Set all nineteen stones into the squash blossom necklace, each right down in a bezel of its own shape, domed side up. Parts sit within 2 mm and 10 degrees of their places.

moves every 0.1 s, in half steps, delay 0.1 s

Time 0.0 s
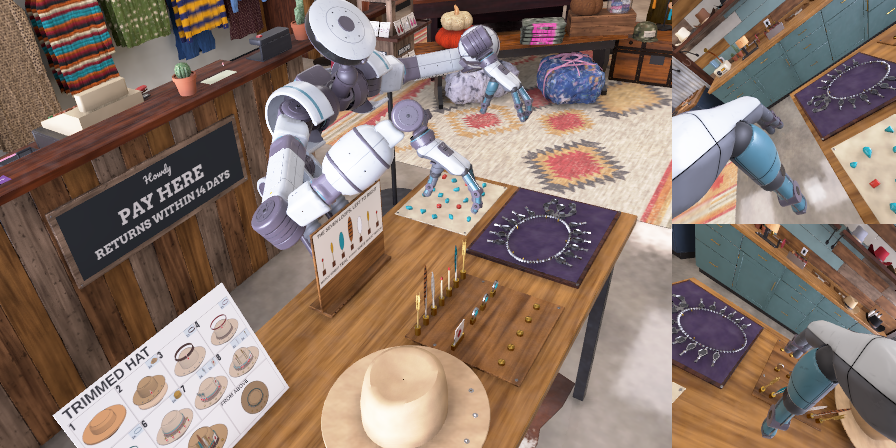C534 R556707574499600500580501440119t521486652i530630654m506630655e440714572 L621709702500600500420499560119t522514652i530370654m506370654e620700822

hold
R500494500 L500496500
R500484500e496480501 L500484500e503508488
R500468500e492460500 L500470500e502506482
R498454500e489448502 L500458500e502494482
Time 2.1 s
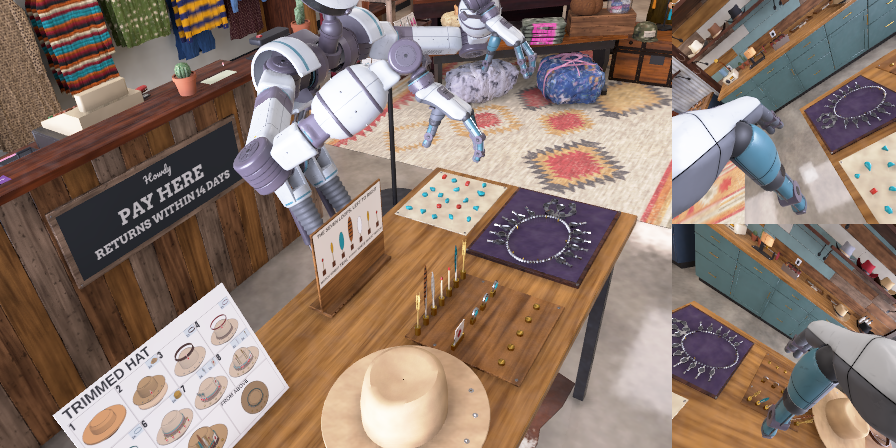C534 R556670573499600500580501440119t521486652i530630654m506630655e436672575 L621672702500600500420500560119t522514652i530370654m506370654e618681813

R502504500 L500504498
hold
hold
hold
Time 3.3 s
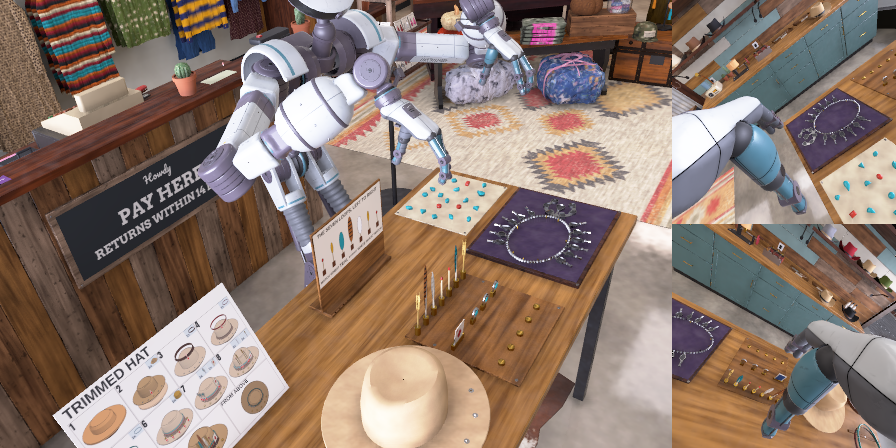C534 R530671552499600500572501431119t521486652i530630654m506630655e414671570 L611673671499600500429499570119t522514652i530370654m506370654e620682786

B511464443
B512463440
B512462438
B512461437
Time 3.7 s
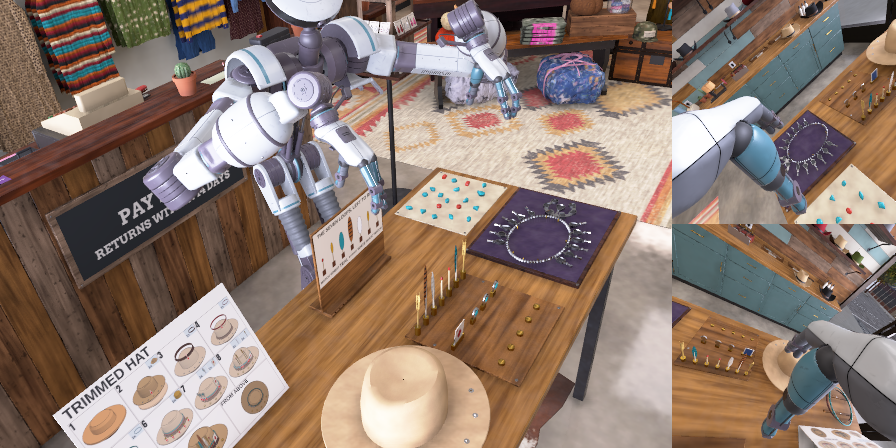C534 R490671528499600500559501419119t521486652i530630654m506630655e380671565 L590673632499600501441499581119t522514652i530370654m506370654e619682745

B511461438
B511462440
B511464443
B510467446
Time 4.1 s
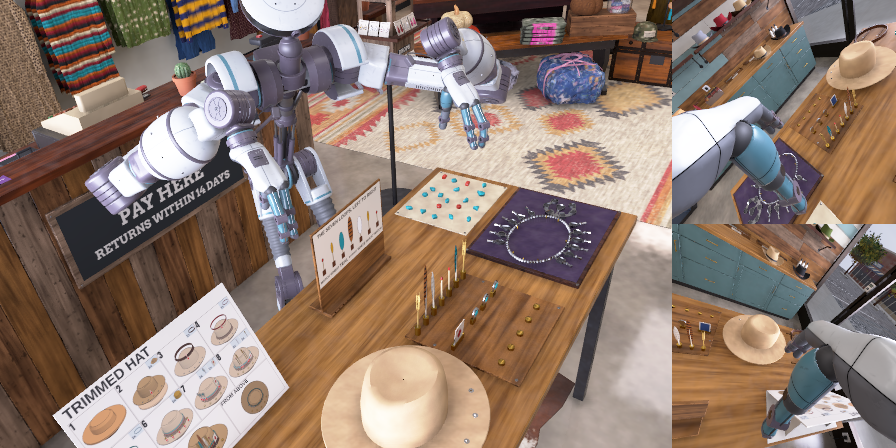C534 R444671511499600501544501410119t521486652i530630654m506630655e343671567 L561673595499600501457499590119t522514652i530370654m506370654e610682700

B509470452
B508474458
B507479465
B506483472
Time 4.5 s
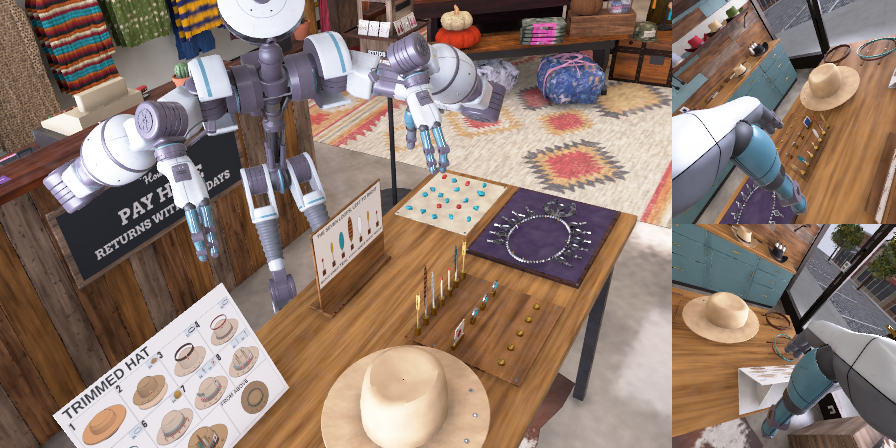C534 R407671503500600501531501405119t521486652i530630654m506630655e313671573 L535673571500600501469499595119t522514652i530370654m506370654e597682667

R503498503 B504488481
B503493490
hold
hold
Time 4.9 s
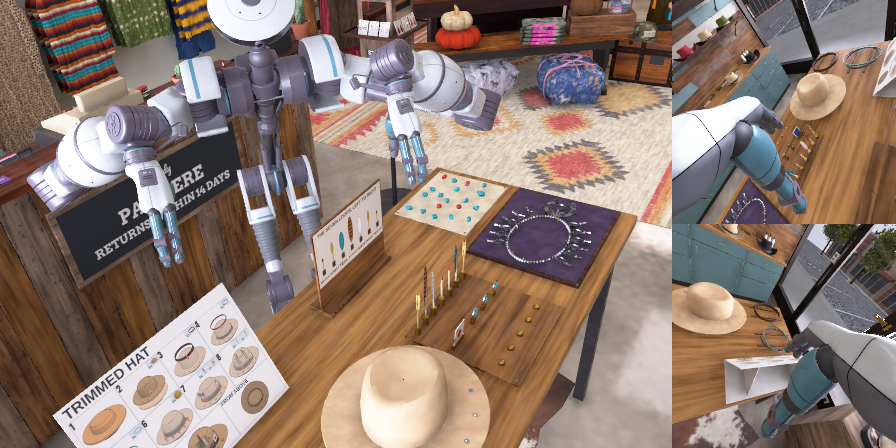C534 R394671502500600501527501404119t521486652i530630654m506630655e301671577 L525673563500600501474499597119t522514652i530370654m506370654e590682653

hold
hold
hold
hold
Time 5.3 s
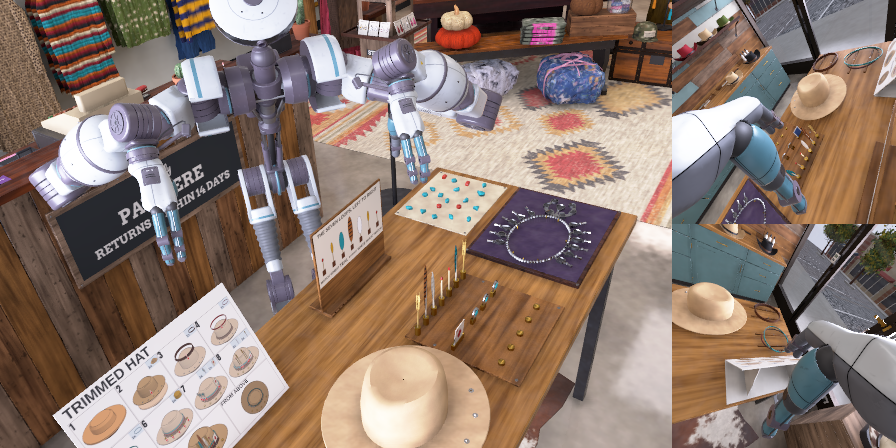C534 R395671502499600501527501404119t521486652i530630654m506630655e301671577 L526673564499600501474499597119t522514652i530370654m506370654e590682653

hold
hold
hold
Lm500501500
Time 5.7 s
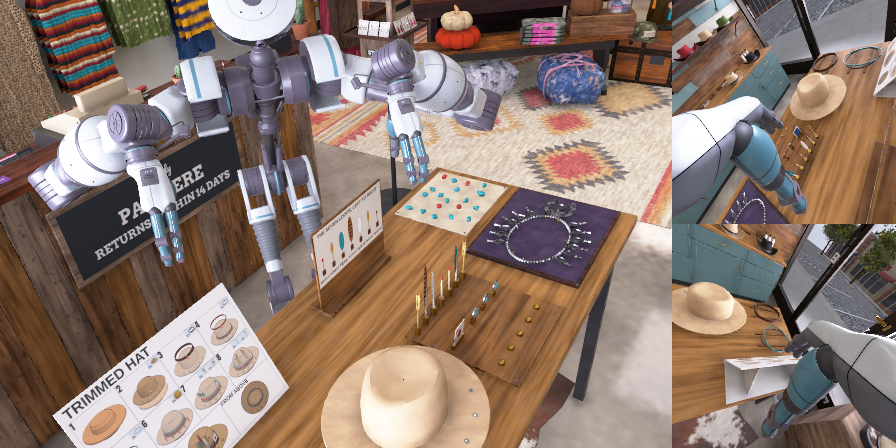C534 R395671502499600501527501404119t521486652i530630654m506630655e301671577 L525673563500600501474499597119t522514652i530370654m506370654e590682653

Li498500500m500515501
Li495500500m500553484
Li493500499m502570455
Li494500499m503553446
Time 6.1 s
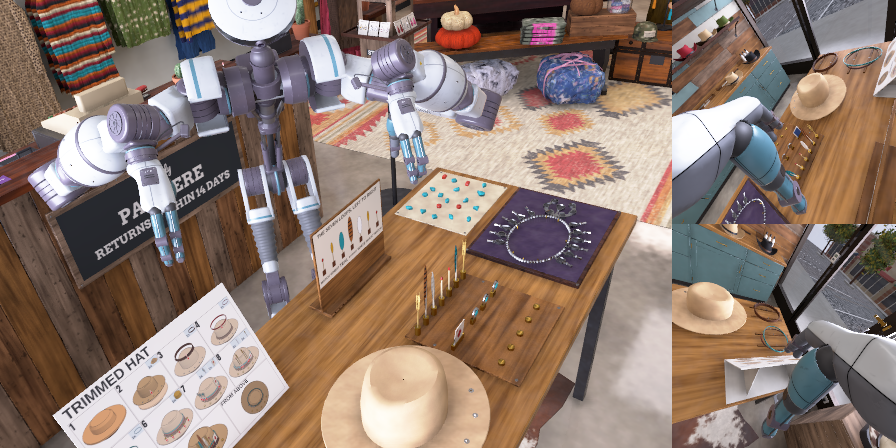C534 R395671502499600501527501404119t521486652i530630654m506630655e301671577 L525673563500600501474499597104t522514652i526371653m506409647e590682653

Lm502522461
hold
Lm500502492
Lm500500494
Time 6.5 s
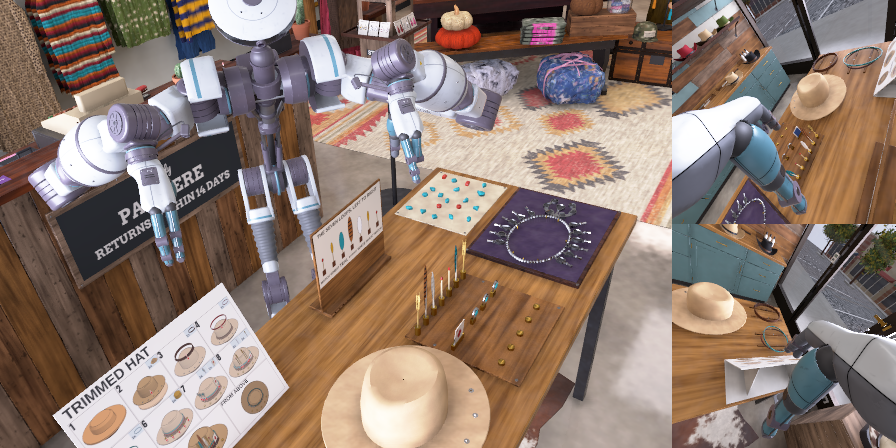C534 R395671502499600501527501404119t521486652i530630654m506630655e301671577 L525673563500600501474499597085t522514652i522371653m508446598e590682653

hold
hold
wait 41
L506512510500506500500t500499500i500508502e512492529
L512526521500512500500t500495501i500512502e523492556
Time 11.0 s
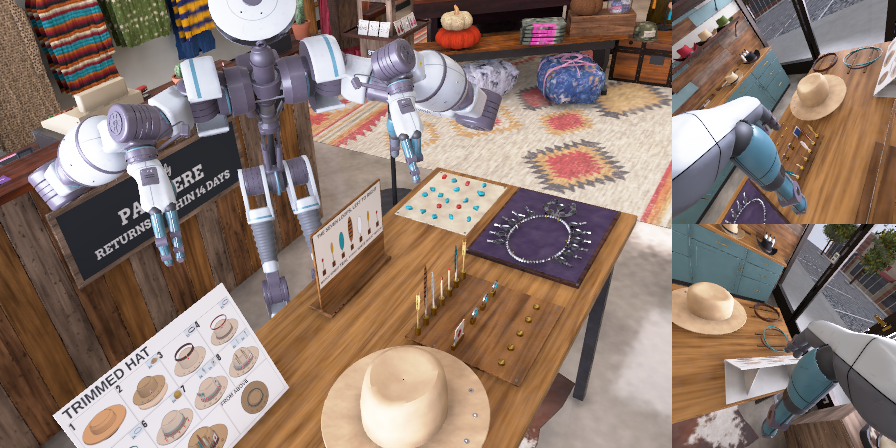C534 R395671502499600501527501404119t521486652i530630654m506630655e301671577 L525673563500600501474499597086t522514652i522371653m508446593e590682653

L525542536500518500500t500492501i500514501
L531556548500524500500t500490501i500512500
L536562553500528500500t500490500i500510500
L534564552500528502500t499490500i499510499
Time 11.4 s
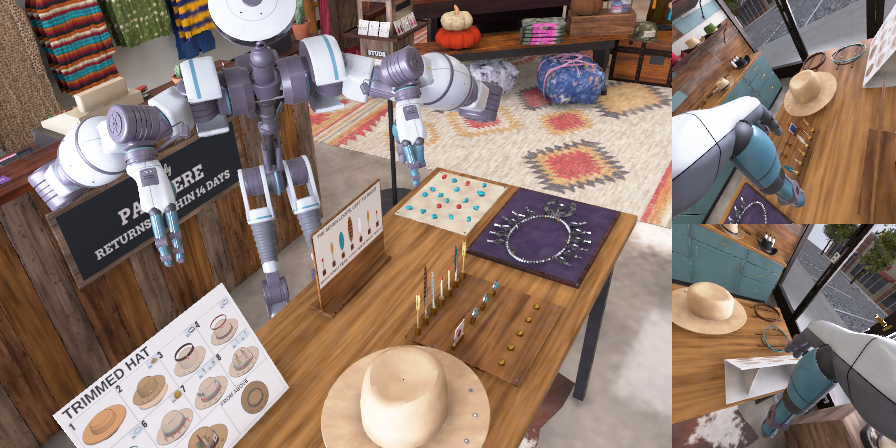C534 R395671502499600501527501404119t521486652i530630654m506630655e301672577 L529681570500600501486499599069t522505653i522387654m508446593e595681669

L534564552500528502500t500490500i500510493
L534564552500528502500t500489500i502510488
L534564552500528500500t501490497i503509484
L534564550500528500500t501490491i503509488
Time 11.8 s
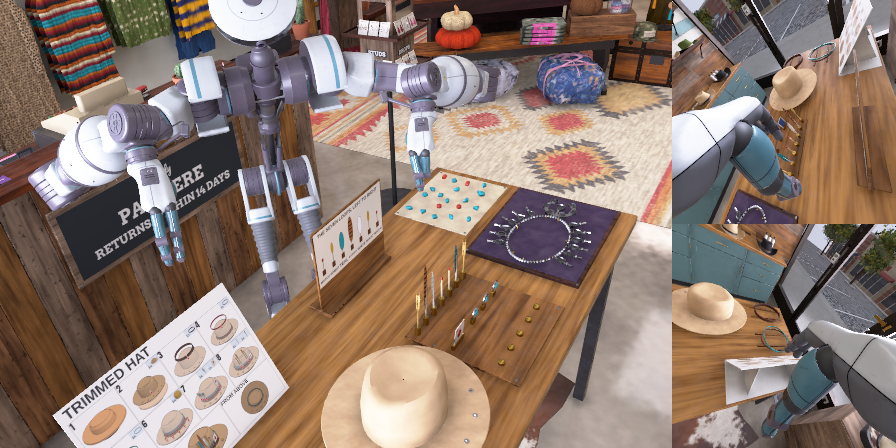C534 R395671502499600501527501404119t521486652i530630654m506630655e301672577 L536695581500600501507499600049t522493653i522401647m508446593e599676697

L534564550500528502500t502489483i502509493
L534564550500530502500t501491483i501510498
L534564552500530502500t501491489i501510500
L534566552500528502500t500491496i500505500
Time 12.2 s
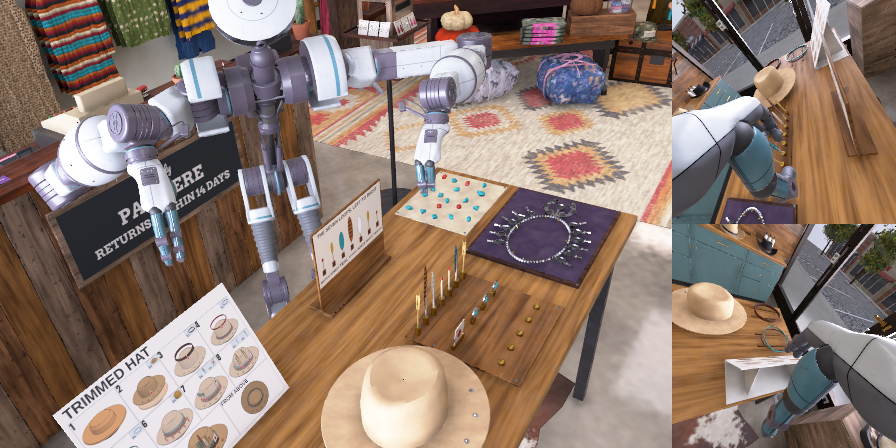C534 R395671502499600501527501404119t521486652i530630654m506630655e301672577 L543708592501600501528499596028t524478637i525413635m508446593e598657720

L536564551500526502500t500490499i500504500
L536564551500528502500
L534564550500528500500t500494500e488468528
L534566552502528500500t500499500
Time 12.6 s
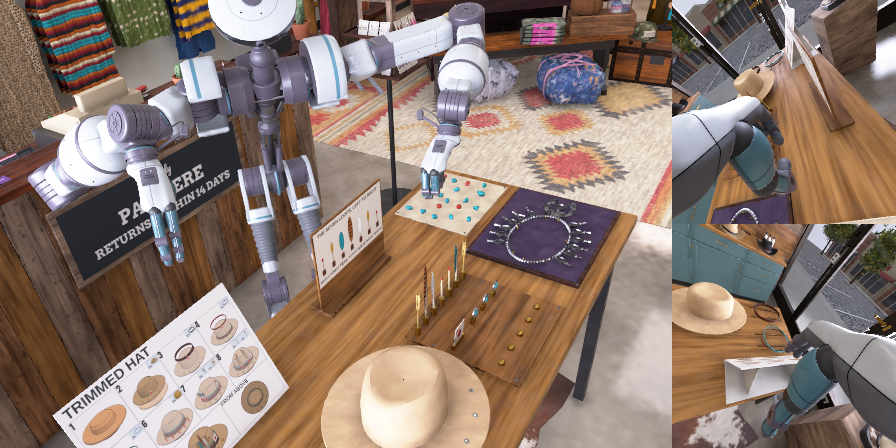C534 R395671502499600501527501404119t521486652i530630654m506630655e301672577 L549721602500600500547500588014t524467633i526420635m508446593e594640730

L534564552502528500500t500498500i500501500
L534564552502528500500t500498500
L532564550502530500500t501499499i501503499m500500499
L532564550500530500500t501500500i500501500m501500500
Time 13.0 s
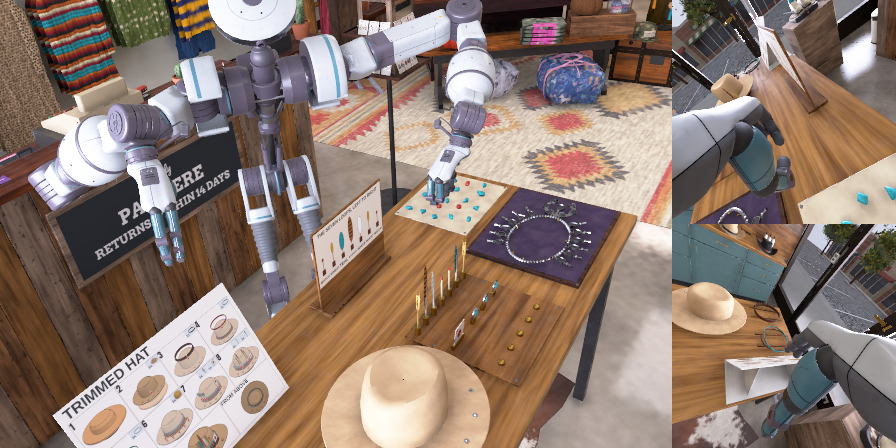C534 R395671502499600501527501404119t521486652i530630654m506630655e301671577 L556735613500600500563500577011t524464633i526421636m508446593e593637734

L534564550500528500500t500500499i500501499
L534564552502528500500t500499500i500499500m500500501
L534564552502528498500i500499500
L531562548502528498500
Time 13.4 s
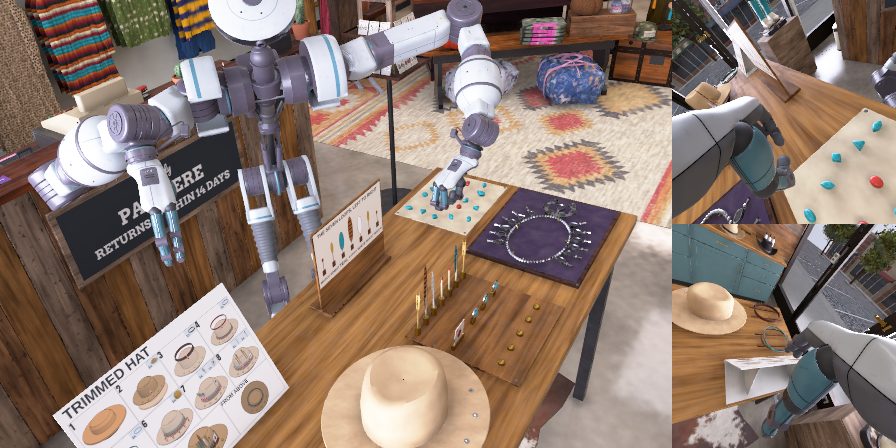C534 R395671502499600501527501404119t521486652i530630654m506630655e301671577 L563748624499600499578501563009t524463633i526422635m509446593e592639735

L524550538502522500500
L516536528502516500500
L509518514
hold
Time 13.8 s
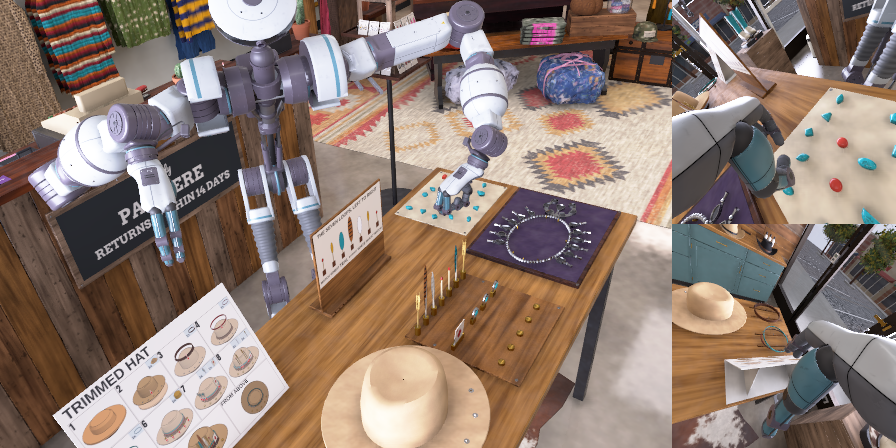C534 R395671502499600501527501404119t521486652i530630654m506630655e301671577 L568759632499600500587501549009t524463633i526421635m508446593e593642734

hold
hold
hold
L499504504
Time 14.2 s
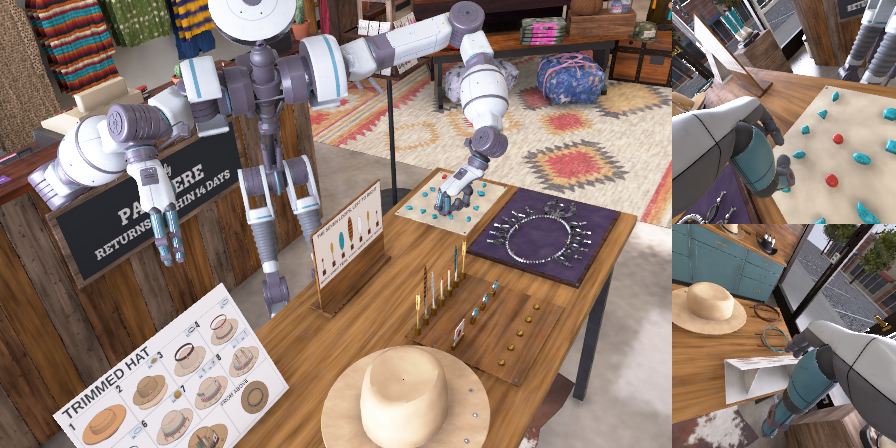C534 R395671502499600501527501404119t521486652i530630654m506630655e301671577 L569760633500600500588500548009t524463633i526421635m508446593e593642734

L499508506
L498510508
L498508508
L497508505
